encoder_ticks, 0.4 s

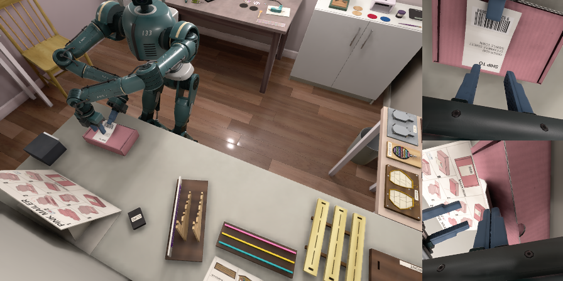R joints 80 15 -120 118 0 -95 28, 457 -13 78, 92 8 -38, -37 -3 -93, 0. L joints 99 6 -109 65 106 -79 62, 537 10 123, -1 1 -100, -10 99 1, 36. Torso joints 373. Base. Camera 868 756 976, -50 -24 -83, -45 89 1
2953,2216,679,3388,2053,967,2362,0,3172,2112,810,2784,3253,1153,2752,36,373,0,0,2048

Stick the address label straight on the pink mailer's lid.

2952,2217,678,3389,2051,967,2362,0,3094,2068,798,2710,3211,1198,2735,36,373,0,0,2048
